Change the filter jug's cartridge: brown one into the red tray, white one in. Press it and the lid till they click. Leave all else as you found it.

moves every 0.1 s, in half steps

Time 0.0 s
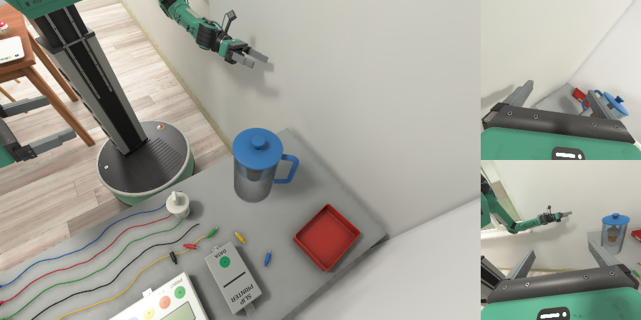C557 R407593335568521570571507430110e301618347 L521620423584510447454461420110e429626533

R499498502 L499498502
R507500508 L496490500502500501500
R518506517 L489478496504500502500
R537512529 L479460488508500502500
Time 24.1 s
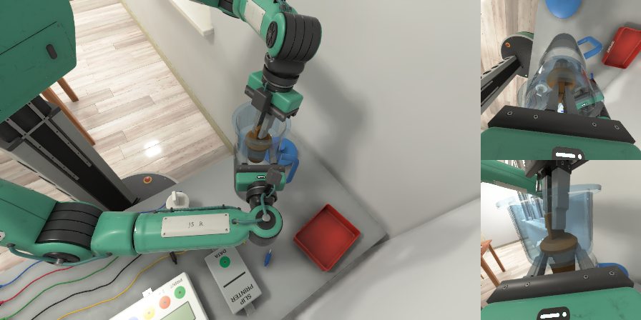C557 R513621340499500600600500501058e420614280 L514608337481597484567501426010e498574433

hold
hold
R497498489500500500540
R498498470
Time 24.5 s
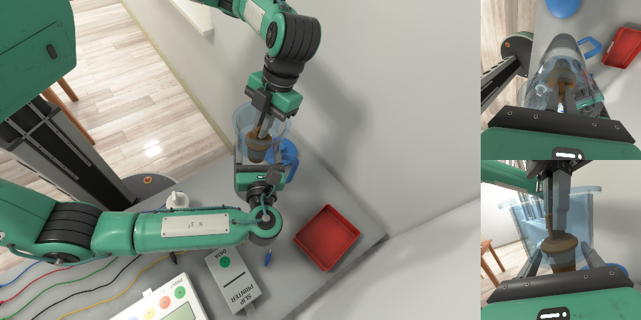C557 R513621339499500600600500501080e420614279 L514608337481597483567500426010e498574433

R498498451
R498498434
R496498435 L497506497
R497498452 L497522500
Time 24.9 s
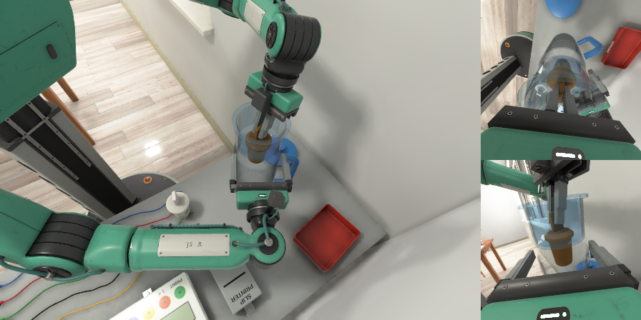C557 R513621327499500600600500501110e420613273 L514609336481597483567500426010e498574433

R497498475 L497534500
R497498489 L496534501
L494528500
L497522500
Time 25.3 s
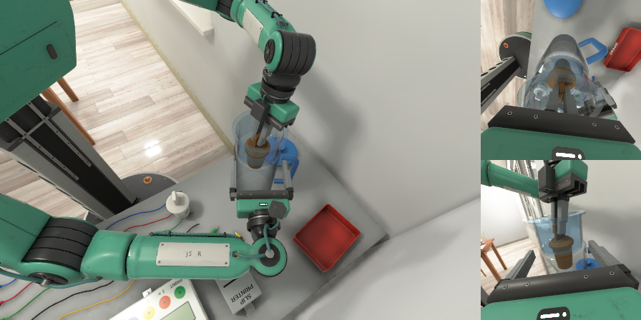C557 R513621323499500600600500501110e421612271 L514615337481597483567500426010e497577433

L499514499
hold
hold
hold
hold
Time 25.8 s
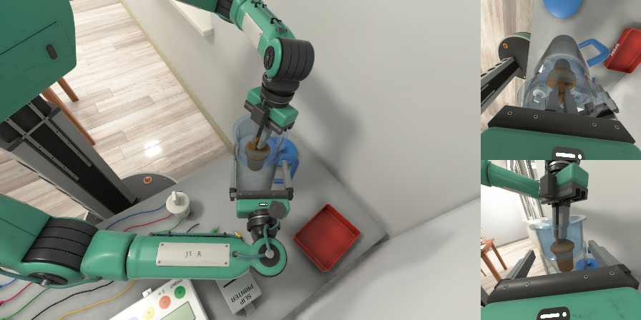C557 R513621323499500600600500501110e421612271 L514618337481597483567500426010e496578433

L496496499
L496494499
hold
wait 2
L496518499
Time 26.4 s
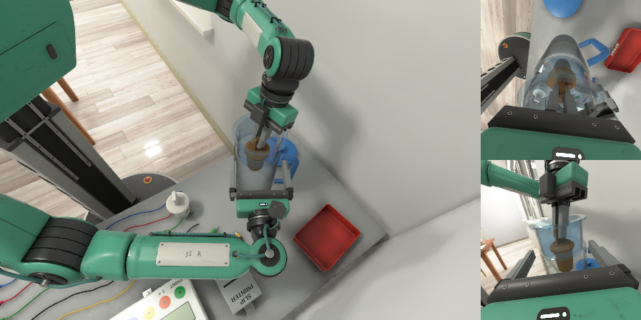C557 R513621323499500600600500501110e421612271 L514618336481597483567500426010e496578433

L496538499
L497552500
L497552500
L496540499
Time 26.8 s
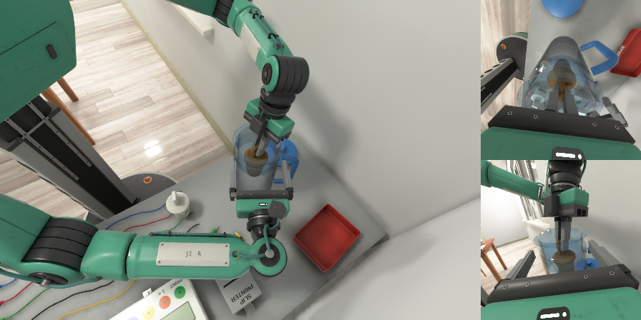C557 R513621323499500600600500501110e421612271 L514628336481597483567500426010e494582433

R496496501 L497526500
R496488513497500500500 L497518500
R496484530496500499500 L497516500
R496488547493502499500 L497508500
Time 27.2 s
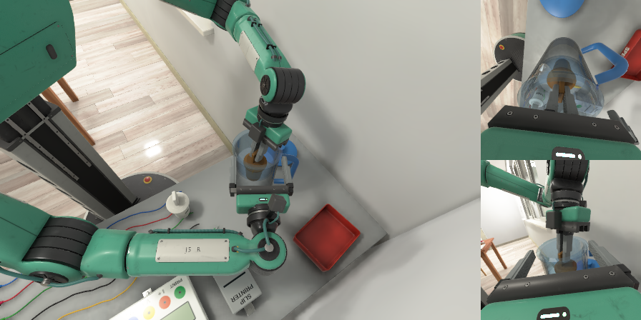C557 R513620326499502600600500501110e420613272 L513634336481597483567500426010e493584433

R496496558492502500500e503504528
R496504552493500499500
R496510538496500499500
R496514518
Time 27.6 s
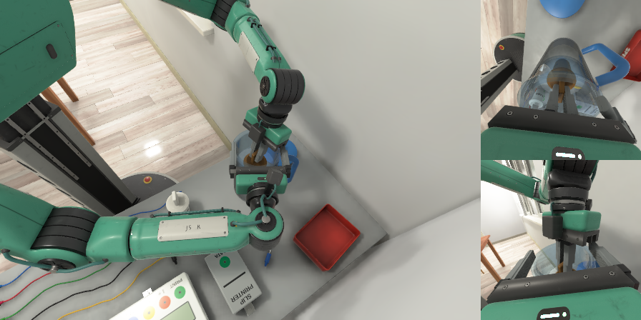C557 R513620337499507600600499501110e420614277 L514634337481597483567500426010e493584433

R497512506 L497496497
R497506500 L497488497
L496478499500500500500
L499474501
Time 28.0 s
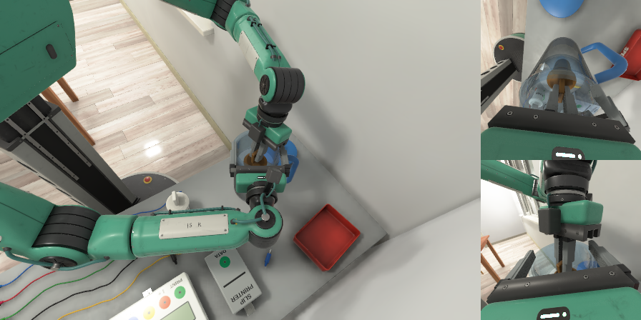C557 R513622338499506600600500501110e420614278 L513632336482597483567500426010e493583433

L499478501
L499474499
L497470497
L497468497
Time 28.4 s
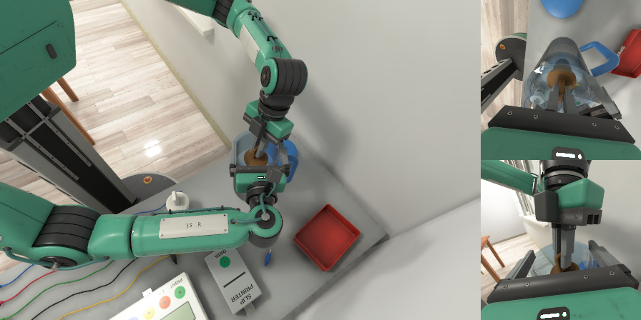C557 R513622338499506600600500501110e420614278 L514627336482597483567500426010e494582433

R496502499 L497470500
L497480500
hold
hold
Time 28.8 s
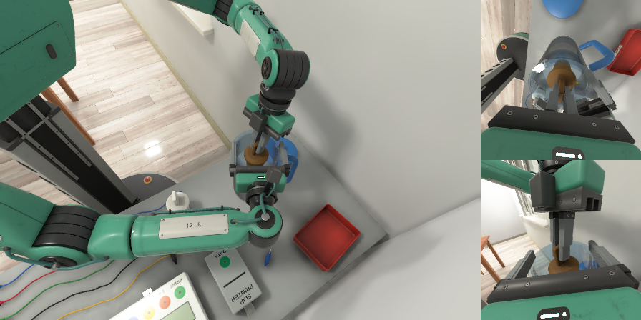C557 R513622338499506600600500501110e420614278 L513624336482597483567500426010e495580433

hold
hold
L499498499
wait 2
R497494477 L499476499e508486497
R498486456497500497500 L499450499
R498484431493498499500 L497420500500496500500
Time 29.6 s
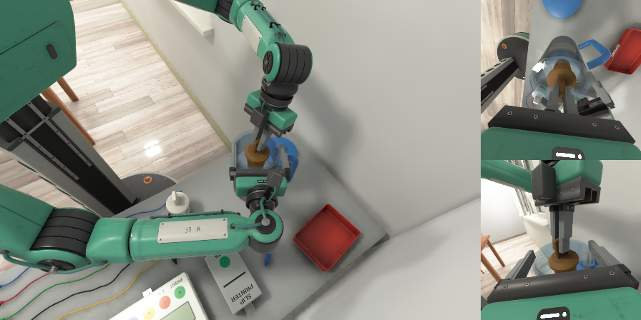C557 R513621334499507600600500501110e420614275 L514619336482597483567500426010e496578433

R496490415487498499500 L497400497500492500500
R493492418477498495500 L503392494500480500500
R489496434467496493460 L510398487501470501500
R478502454462494496460 L531422471500464500500
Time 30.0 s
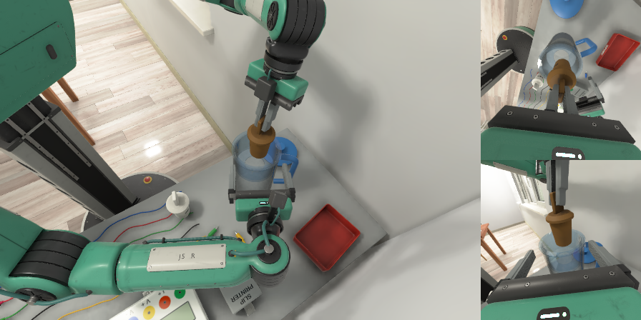C557 R512620320498519598600498502110e420610263 L515600336484597481575500434010e500571431

R466510469462494496460e487496462 L552454453500462500500
R455518484462496493460 L570484440500462500500
R446522492462496493470 L580502430501462499500
R439524499462494496500 L578524431501462499500
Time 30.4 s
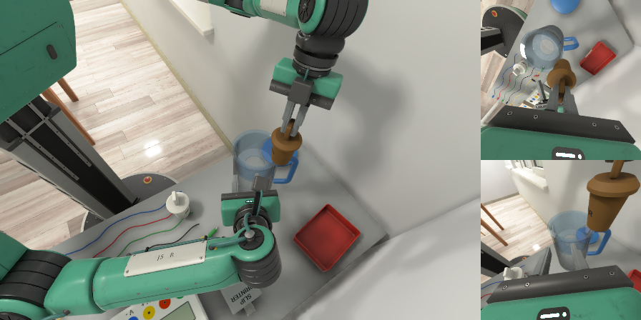C557 R505623314496547588600496506040e414611255 L527592325489597478590501457010e504568419

R436524502462494496500 L574544435500462497500
R436526505463494495500 L564566445499462499500
R435526504463496495500 L559582451499462499500e495520445
R436526502462496496500 L555590455500464497500
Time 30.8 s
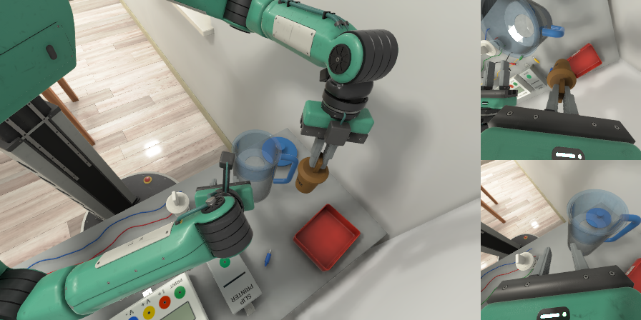C557 R491629314495572569599495512040e407613248 L544606311496597476599501487010e504571406

R436524502462494496500e481500482 L553586457500464497500
R436524502462494496500e486502486 L552590456501464499500
R436522502463494495500e489500486 L552590456501464499500
R438522501463494495500e491498486 L549592458500464497500
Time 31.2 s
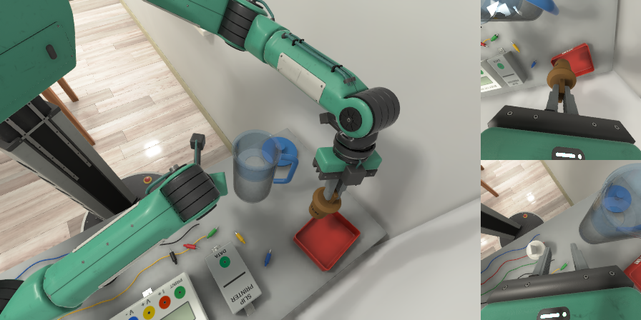C557 R478635315496588546598496517040e403613244 L556624302502597476599501513010e502575392

R438524501460496495500e494496492 L543594464500464497500
R441524501462496496500e503490489 L529596478500464497500
R442522502462496496500e518474476 L514596491499466499500
R443524501465494496500e529460467 L504580499499474499500
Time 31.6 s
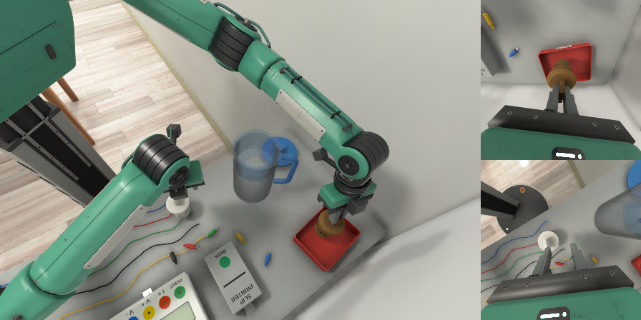C557 R465640315498598519598498521040e404611240 L563645296509597477592501538010e497580379

R449524501467496496500e534458471 L500556503501484499500
R462518502477498497500e528468483 L497536503501492499500
R477510500487498499500e520478491 L496524501
R487504502494498500500 L497510503
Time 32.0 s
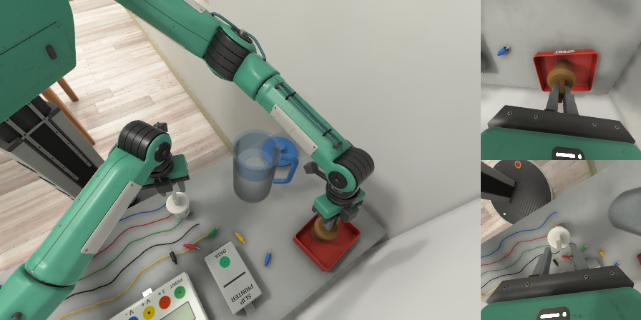C557 R457644315501600502597499524040e409604236 L563654296511597478589500545010e495582375

R493502502
R496500501499500501500
R499500499
hold
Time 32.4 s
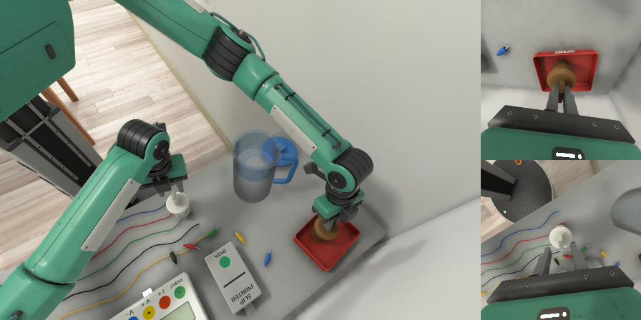C557 R456645315500600500597500524040e409603236 L563654296511597478589500545010e495582375

hold
R499498501
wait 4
R500500503
hold
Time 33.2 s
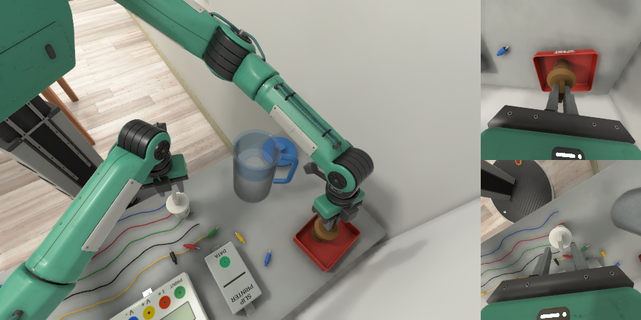C557 R457645315500600500597500524040e409604237 L563654296511597478589500545010e495582375

hold
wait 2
L497502503500500500526
hold
hold
